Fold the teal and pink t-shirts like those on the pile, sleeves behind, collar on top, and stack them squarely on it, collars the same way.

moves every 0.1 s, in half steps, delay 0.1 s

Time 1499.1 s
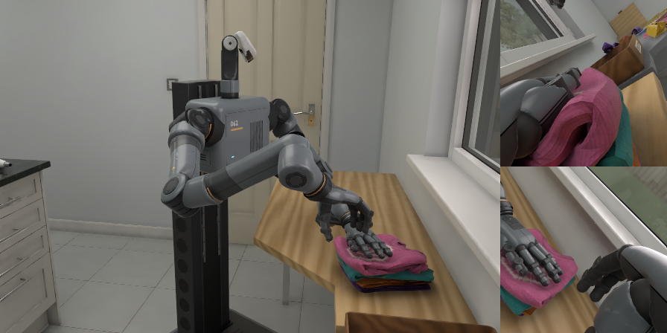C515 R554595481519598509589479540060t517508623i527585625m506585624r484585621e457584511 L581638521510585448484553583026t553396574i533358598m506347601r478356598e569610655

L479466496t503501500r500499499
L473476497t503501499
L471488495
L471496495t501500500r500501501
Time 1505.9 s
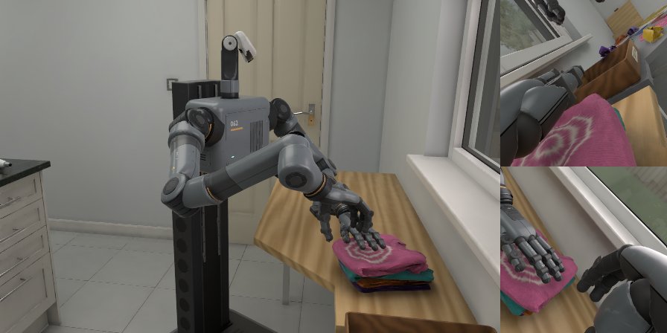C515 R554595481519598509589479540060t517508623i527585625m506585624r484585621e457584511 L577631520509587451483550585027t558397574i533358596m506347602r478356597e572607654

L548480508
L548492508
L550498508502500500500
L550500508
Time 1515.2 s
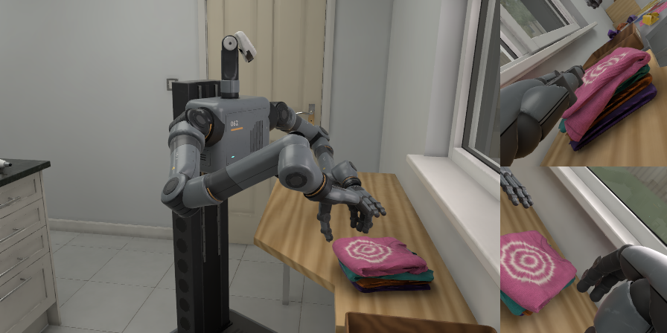C515 R554595481519598509589479540060t517508623i527585625m506585624r484585621e457584511 L592629576510589456483545588028t558397574i533357596m506347601r478356597e573584706

L502482498513500502500
L504478497514500502500e540440483
L504472497517502503500e541432481
L506470499519502505500
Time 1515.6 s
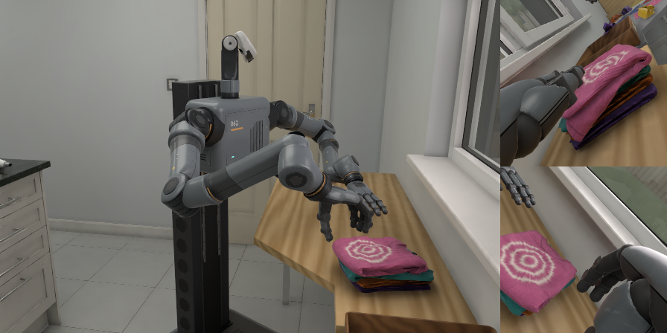C515 R554595481518598509589480540060t517508623i527585625m506585624r484585621e457584511 L593626576508593464482537591028t558397574i533357596m506347601r478356597e580575703

L504468499521500504500
L506464499523500504500
L506464497523500504500
L506464497523500504500
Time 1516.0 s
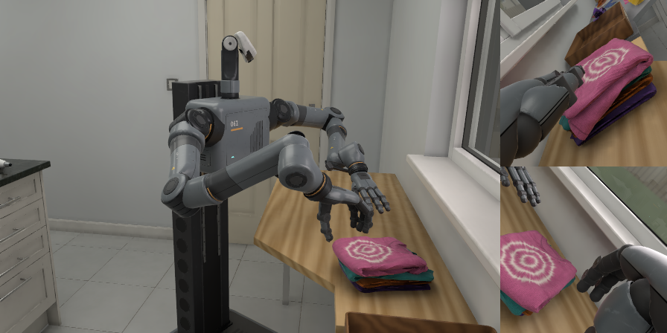C515 R554595481518598509589480540060t517508623i527585625m506585624r484585621e457584511 L594619576505598479481522596028t558397574i533357596m506347602r478356597e587562698

L506464497523502504500
L506464497521502504500
L506466497521500504500
L506468497521500502500
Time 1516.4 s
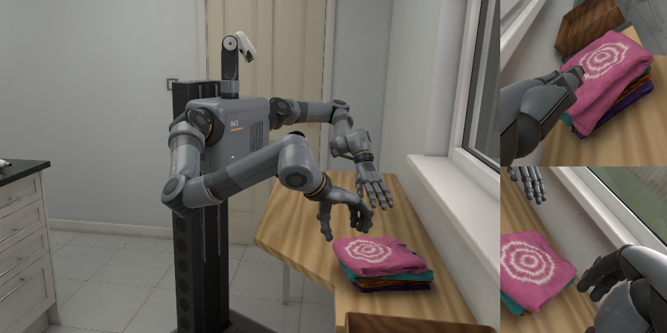C515 R554595481518598509589480540060t517508623i527585625m506585624r484585621e457584511 L595611576501600495481505598028t558397574i533357596m506347602r478356597e591554692

L506472497517500503500
L504476497515500504500
L504480499513500502500
L502484500511500502500
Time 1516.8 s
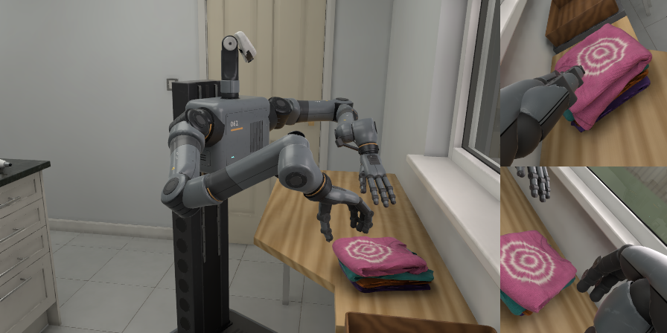C515 R554595481518598509589480540060t517508623i527585625m506585624r484585621e457584511 L596605576498600509481491598028t558397574i533357596m506347602r478356597e594551686

L502490500
hold
hold
L499504492498500498500
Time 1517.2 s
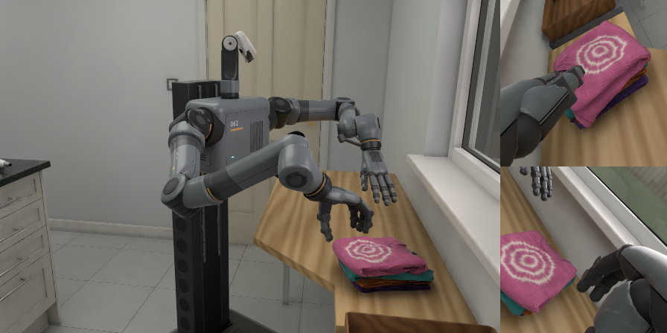C515 R554595481519598509589480540060t517508623i527585625m506585624r484585621e457584511 L597602576497599514481486597028t558397574i533357596m506347601r478356597e594551684

L499506484496500499500
L501508480494500499500
L502508477492500499500
L503510473489500498500
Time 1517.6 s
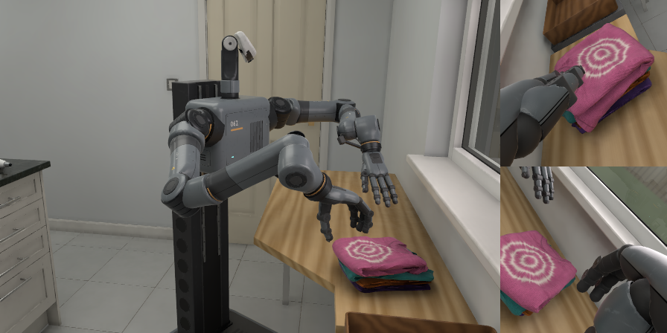C515 R554595481519598509589479540060t517508623i527585625m506585624r484585621e457584511 L597603573498599511481489598028t558397574i533357596m506347601r478356597e595552682

L503512471489500498500
L502514467489500498500
L504514465487500498500
L503518461487500498500
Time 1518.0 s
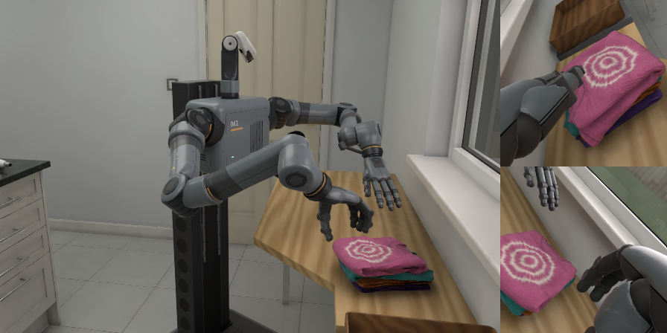C515 R554595481519598509589480540060t517508623i527585625m506585624r484585621e457584511 L598606566499600504481496598028t558397574i533357596m506347601r478356597e596556679

L503520461487500498500
L503520459485500496500
L503522459485500496500
L503524459486500498500e498528478
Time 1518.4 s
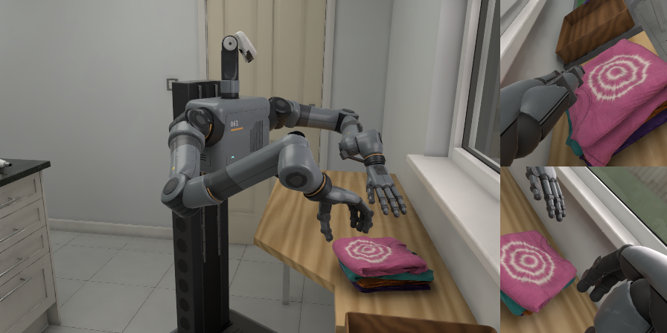C515 R554595481518598509589480540060t517508623i527585625m506585624r484585621e457584511 L599610557501600494481506598028t558397574i533357596m506347601r478356597e596563674

L503526457486500498500e496530478
L505526457485500496500e494536477
L505528457485498496500e492538475
L504528455485498496500
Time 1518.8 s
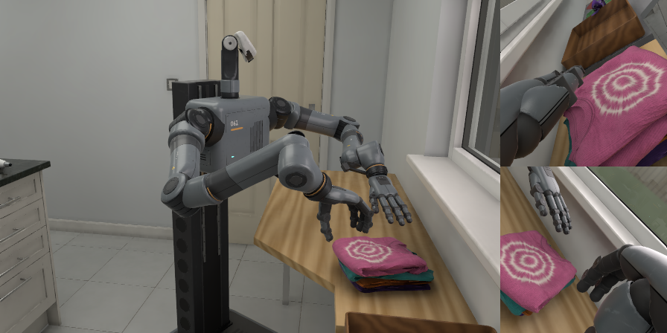C515 R554595481519598509589480540060t517508623i527585625m506585624r484585621e457584511 L600616547503599483481517597028t558397574i533357596m506347601r478356597e595570669

L504528455485500496500
L504530455486500498500
L504530455484500499500
L503532459485500496500
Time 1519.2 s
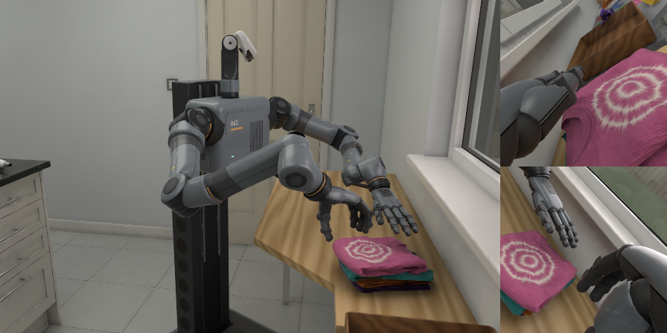C515 R554595481518598509589480540060t517508623i527585625m506585624r484585621e457584511 L602622537505596473481527594028t558397574i533357596m506347601r478356597e593578663

L504532465487500496500
L503532473491500497500
L503532481494500499500
L500532488494498499500
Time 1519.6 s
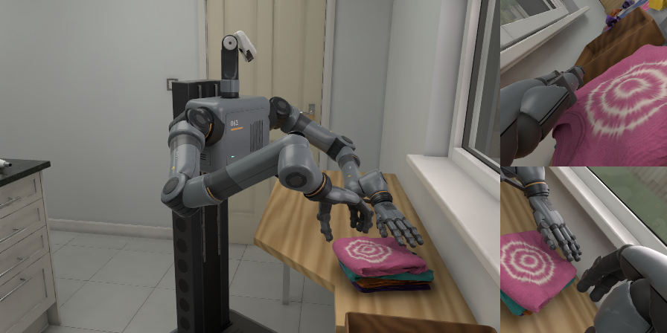C515 R554595481518598509589480540060t517508623i527585625m506585624r484585621e457584511 L603629529507593465482536592028t558397574i533357596m506347601r478356597e589587657

L501534494
L501534496498500500500
L501532496
L500528498
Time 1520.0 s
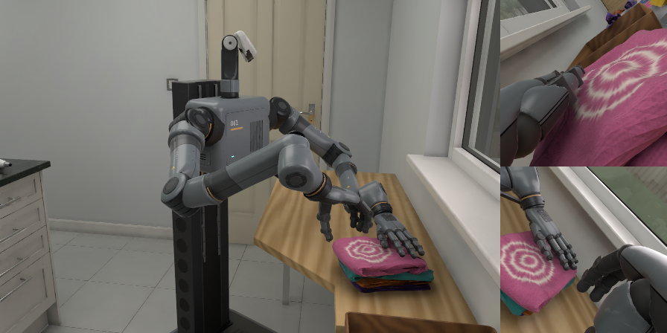C515 R554595481519598509589480540060t517508623i527585625m506585624r484585621e457584511 L603637527507592462482538591028t558397574i533357596m506347601r478356597e585592655

L500524500498500498500
L500514500
L500504500500500500500
hold
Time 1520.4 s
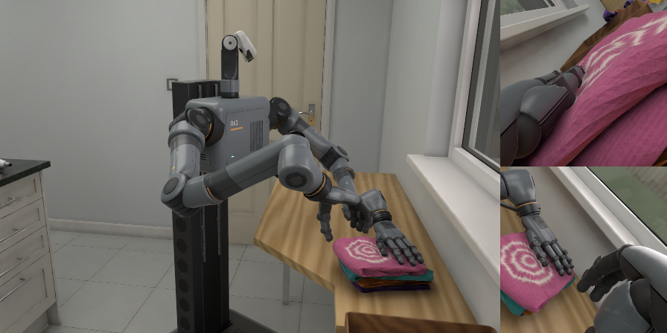C515 R554595481519598509589480540060t517508623i527585625m506585624r484585621e457584511 L603642526508592461482539590028t558397574i533357596m506347601r478356597e583595654

hold
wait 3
L502502502
L504504501i500501501
L504504501
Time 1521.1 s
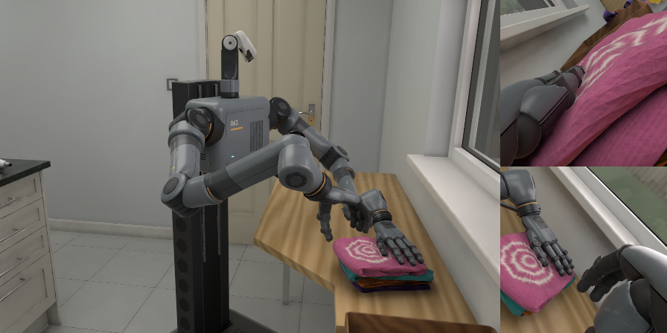C515 R554595481519598509589479540060t517508623i527585625m506585624r484585621e457584511 L603642526508592462482539590028t558397574i533357596m506347601r478356597e583595654

L506502501
L509502503t500499500
L511502502
L511502502
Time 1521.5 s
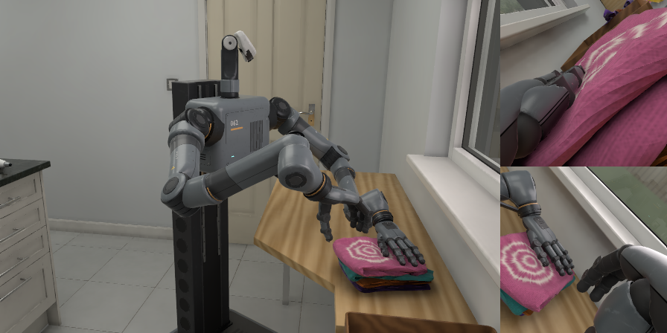C515 R554595481519598509589479540060t517508623i527585625m506585624r484585621e457584511 L604642527508592462483539590028t559397574i533358597m506347601r478356597e583594654

L511502502t500500499
L511502502t498499500
L511502502t497499500
L510502500
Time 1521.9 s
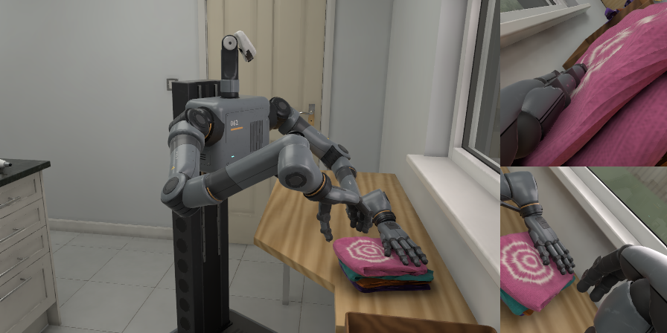C515 R554595481519598509589479540060t517508623i527585625m506585624r484585621e457584511 L607642527508592462483539590029t561398573i533357597m506347601r478356597e584593654

L510502500t499500501
L508500501t498500501
L504500501
L502500502
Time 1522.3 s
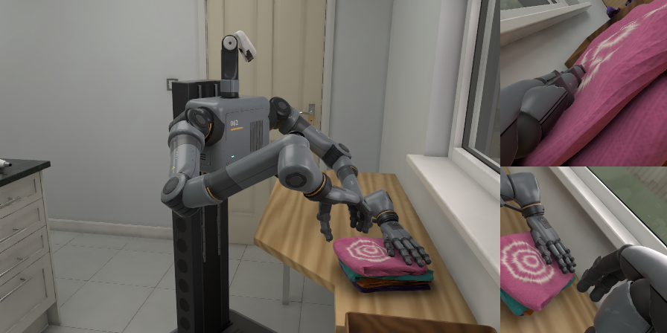C515 R554595481519598509589479540060t517508623i527585625m506585624r484585621e457584511 L609642527508592462482539590028t559397574i533358597m506347601r478356597e585592654

Lt499499500i500500499
hold
hold
Lt498499500
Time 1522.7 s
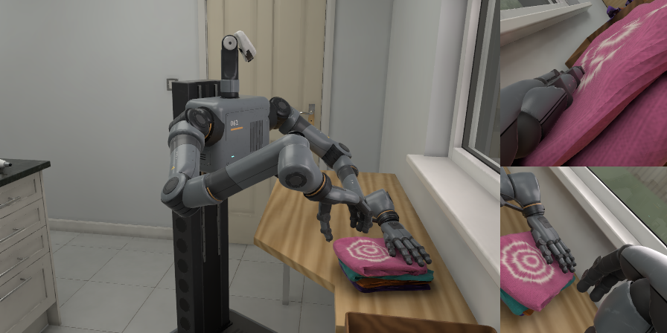C515 R554595481519598509589479540060t517508623i527585625m506585624r484585621e457584511 L609642527508592462482539590028t558397574i533357596m506347601r478356597e585592654

Lt495498500i500499499
hold
Lt497499500
Li500499500
Lt499500500
L500494500t501500500i500502502
L500484500t503501500
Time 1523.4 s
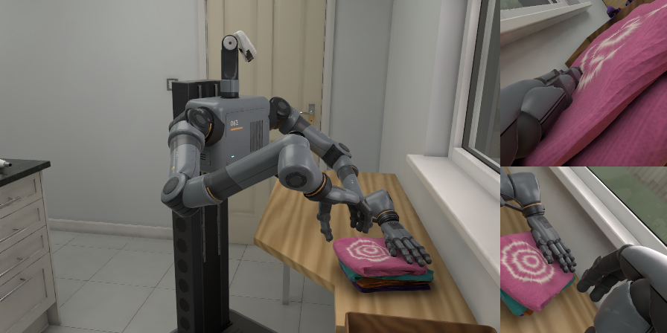C515 R554595481519598509589479540060t517508623i527585625m506585624r484585621e457584511 L609642527508592462482539590028t555396574i534355594m506347601r478356597e585592654

L500474500498498500500t504501500
L500468500t502501500
L498466502498500500500t501501500
L499464506498500498500t499500500
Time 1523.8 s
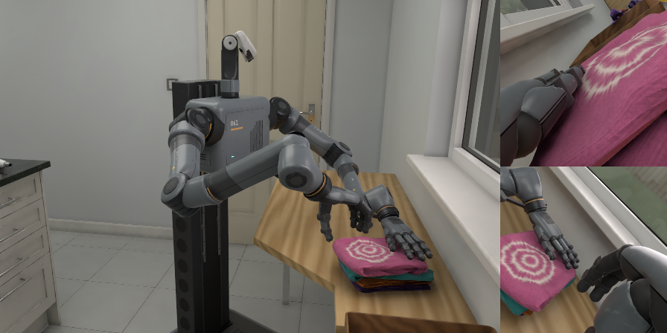C515 R554595481518598509589479540060t517508623i527585625m506585624r484585621e457584511 L609638527508592461482540590028t558397574i533358596m506347601r478356597e586591655

L495468519496500499500
L490468536
L484472549496500501500
L481480556496500499500
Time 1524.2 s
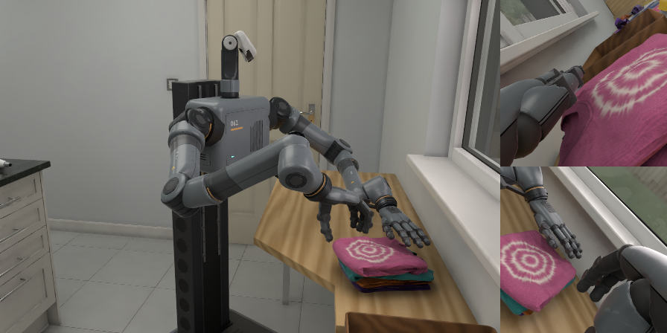C515 R554595481519598509589479540060t517508623i527585625m506585624r484585621e457584511 L608630532508591459482542589028t558397574i533358596m506347601r478356597e587589661

L482490558e496496562
L481496556
L483500556498500502500
L483500556
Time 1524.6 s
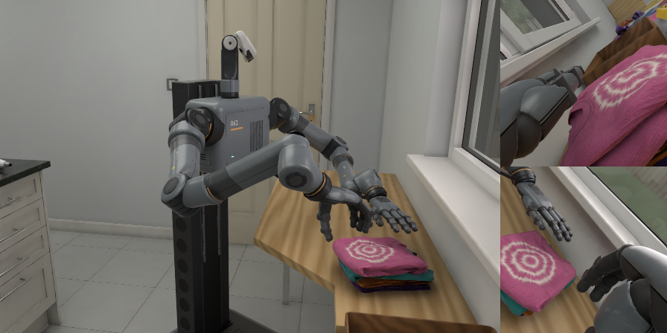C515 R554595481519598509589479540060t517508623i527585625m506585624r484585621e457584511 L603627544509590457482544588028t558397574i533358596m506347601r478356597e586589675

L481500556
L481502556500500500500
L483502556
L485502553
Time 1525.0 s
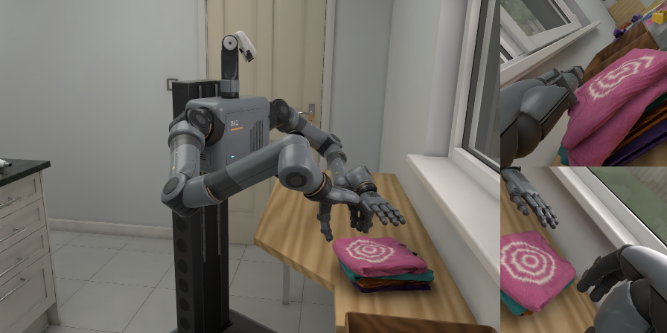C515 R554595481519598509589479540060t517508623i527585625m506585624r484585621e457584511 L599627556509589456482545588028t558397574i533358596m506347601r478356597e582589687

L484502549
L486504547
L487504545500500500500
L488504539
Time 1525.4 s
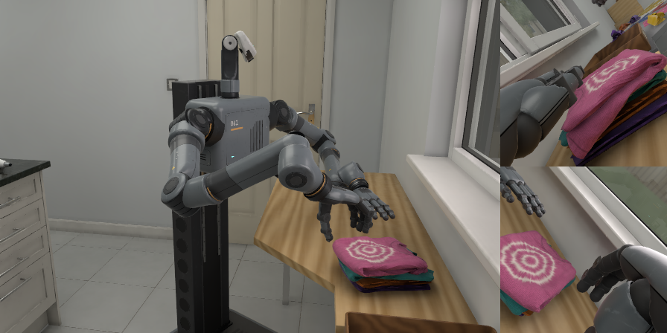C515 R554595481519598509589479540060t517508623i527585625m506585624r484585621e457584511 L595628567509589456482545588028t558397574i533358596m506347601r478356597e577586698

L489502532
L491504530500500500500
L493502519
L497502509
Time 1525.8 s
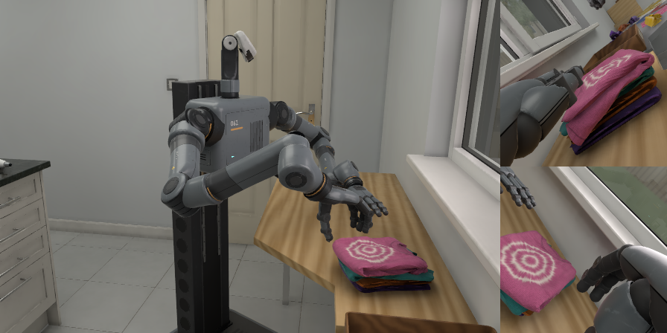C515 R554595481519598509589479540060t517508623i527585625m506585624r484585621e457584511 L593629575509589456482545587028t558397574i533358596m506347601r478356597e573585705

hold
hold
hold
hold
L489498498
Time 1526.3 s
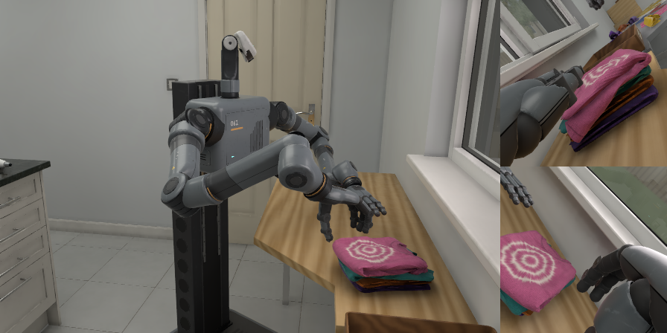C515 R554595481518598509589480540060t517508623i527585625m506585624r484585621e457584511 L592629576509589456482545587028t558397574i533358596m506347601r478356597e573584706

L479498494
L470500491
L468500489
L463500486
